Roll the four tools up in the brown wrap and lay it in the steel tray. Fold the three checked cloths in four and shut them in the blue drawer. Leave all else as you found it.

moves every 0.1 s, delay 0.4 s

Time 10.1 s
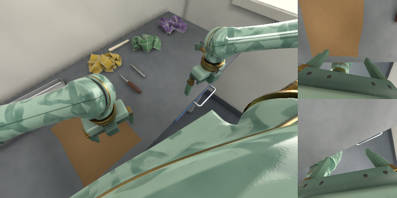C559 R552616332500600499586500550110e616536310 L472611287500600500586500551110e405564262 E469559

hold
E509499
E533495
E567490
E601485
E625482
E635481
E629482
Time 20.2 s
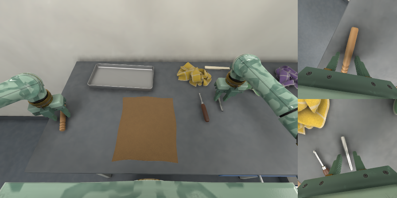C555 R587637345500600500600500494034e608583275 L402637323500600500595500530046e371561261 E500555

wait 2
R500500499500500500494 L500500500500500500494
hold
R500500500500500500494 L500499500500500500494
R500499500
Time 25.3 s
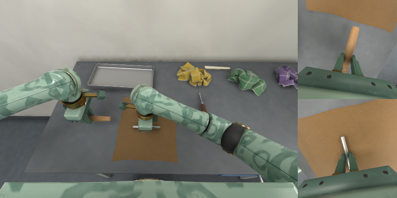C555 R497638309499600500503500600011e564596283 L441624314500600500497500400021e381568274 E500555

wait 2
R501483500500501500500
R502467501500502500500
R508466503500508500500
R515475504500515500505
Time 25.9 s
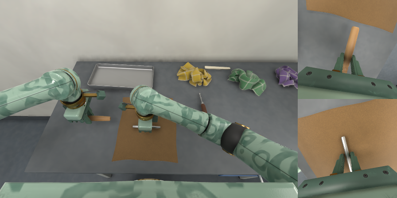C555 R497638309500600500503500600019e564596283 L440624314500600500497500400021e381568274 E500555

R523484506500519500500
R527490508499519500508e525492504
R529495508499519500500
R529498508500519500504
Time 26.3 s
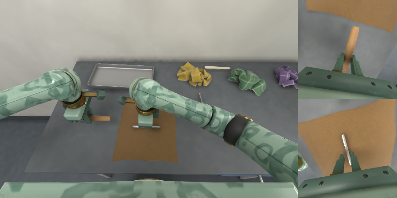C555 R499629310500600501508499600019e566591288 L440624314500600500497500400021e381568274 E500555

R529499509500519500500
R529499508500518500504
R529500508500518500500e523497493
R529500508500519500504e522498492
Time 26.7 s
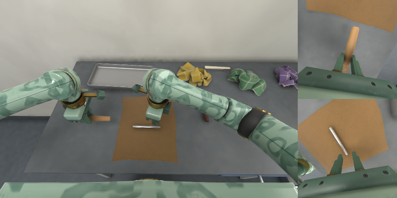C555 R509624312500600500534500594029e576587290 L440624314500600500497500400021e380568274 E500555

R529500508500519500500e521497492
R529499508500519500503e521495493
R529499509500518499500e520494492
R529500508500518500500
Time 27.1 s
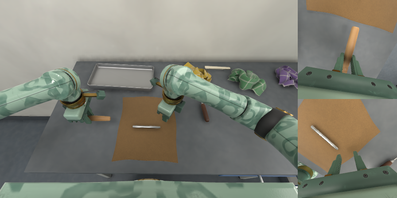C555 R521624316500600500558500581037e587585288 L440624314500600500497500400021e380568274 E500555

R529500508500519500500
R529500508500519500500
R529499508500518500500
R529500508500519500500
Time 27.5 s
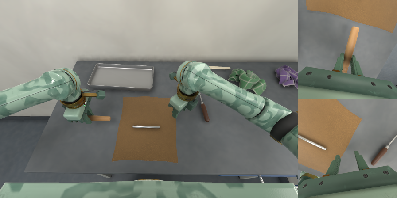C555 R533624320500600500578500563044e595583285 L440624314500600500497500400021e380568274 E500555

R529500509500519500500
R528500508500518500500e513497491
R528501508500518500500
R528504508500518499500
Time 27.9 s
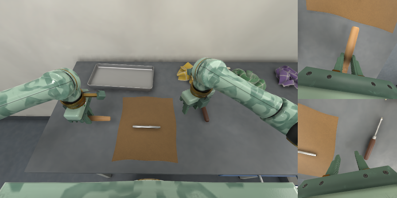C555 R545624323500600500592500540044e604581281 L440624314500600500497500400021e380568274 E500555

R525510509500513499500
R520514508500508500500
R512510504
hold
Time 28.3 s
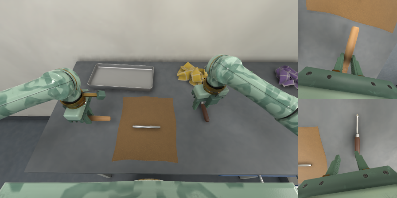C555 R557624327499600500599501513044e610579277 L440624314500600500497500400021e380568274 E500555

R500500500
hold
R500501500501500500497 L503500500
R500506500 L517500501
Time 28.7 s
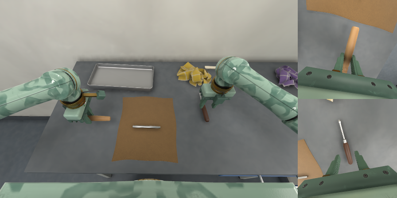C555 R565629330500600499600500500044e612579274 L440624314500600500497500400021e380568274 E500555

R501512500 L532499502
R501515500 L542499502
R502515500 L545500502
R501511499 L546500502
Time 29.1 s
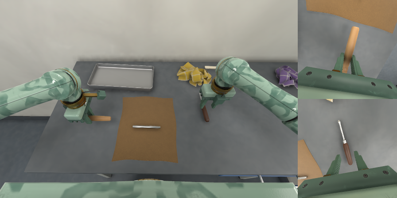C555 R565629330500600500600500500041e612579274 L441624314500600500497500400021e381568274 E500555

R500508499500500500497 L546499502e537510524
R500506500 L546499502
R500505500500500500494 L545500502
R500503499 L545500503
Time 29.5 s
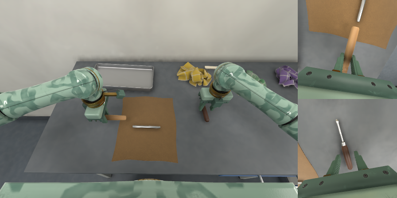C555 R566636330500600500600500499041e611582273 L459624315500600500497500400021e391572284 E500555

R500501499500500500494 L545501502
L542504502
R500499500500500500494 L537509502e535510505
L524517501e524515497
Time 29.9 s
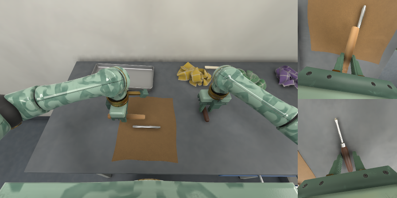C555 R566638330500600500600500500032e610583272 L478624316500600500497500400021e407575294 E500555

R500499500500500500494 L511521500e512516492
L502515500
hold
L499501499
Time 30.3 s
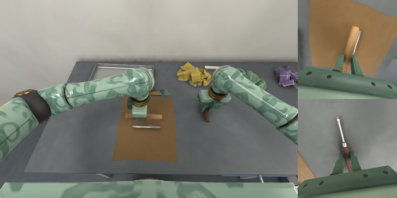C555 R566638330500600500600500500020e610583272 L494627317500600499497499400021e423577299 E500555

R500500499500500500494
hold
hold
L500502501
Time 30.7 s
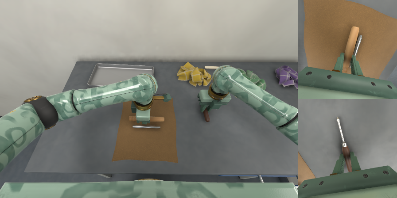C555 R566638330500600500600500500019e610583272 L496632317500600500497500400021e427581297 E500555

L499505501
L499507501
L499508501
L500507502
L499507501
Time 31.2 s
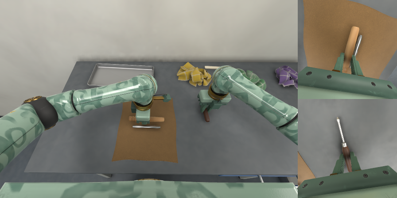C555 R566638330500600500600500500019e610583272 L496633317500600500497500400021e427581297 E500555

hold
hold
L500499500
hold
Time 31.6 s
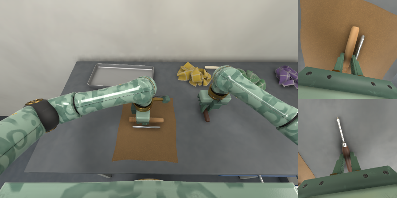C555 R566638330500600500600500500019e610583272 L495636318500600500497500400021e427583295 E500555

hold
hold
L500500500500500500510
L500500500500500500505
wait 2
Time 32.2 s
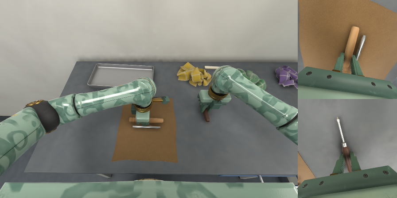C555 R566638330500600500600500500019e610583272 L495637318500600500497500400021e427583295 E500555

hold
hold
R499484498 L500495500
R498470497500498500500 L500491499
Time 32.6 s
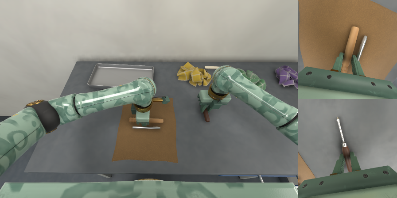C555 R566638330500600500600500500019e610583272 L495638318500600500497500400026e427583295 E500555

R497471496500492500500e505490504 L500492497
R497482494500486500500 L500497494
R495489493499483500500 L500499494
R494492492500483500500 L499500493
R493494490500483500500 L499500493
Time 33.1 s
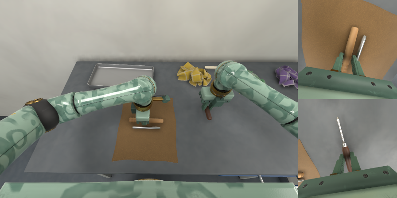C555 R565631329500600501600500502019e612580273 L495635318500600500497500400026e427583296 E500555

R493496489500482500500 L500499494
R493497489499482500500 L500496496
R493498489499483500500 L500491498
R493499490500483499500 L499478499
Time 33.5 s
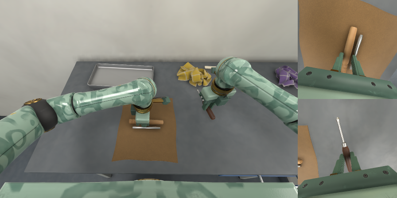C555 R563627326500600501597500525019e613579273 L495635315500600500497500400026e426582295 E500555

R493499489500482500500 L497465499
R492499489500482500500e498505497 L485462498
R492499489500483500500e498506497 L472468497
R492499489500483500500 L460480495
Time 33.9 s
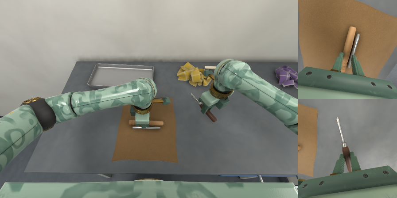C555 R560626322500600500587500549019e613579273 L495633314500600500497500400026e425582296 E500555

R492499489500483500500 L454490494499500501504e458493487
R493499489500482499500 L451496494e456497480
R493500489500482499500 L451497494500500500505
R492500489499483500500 L450498494500500500500
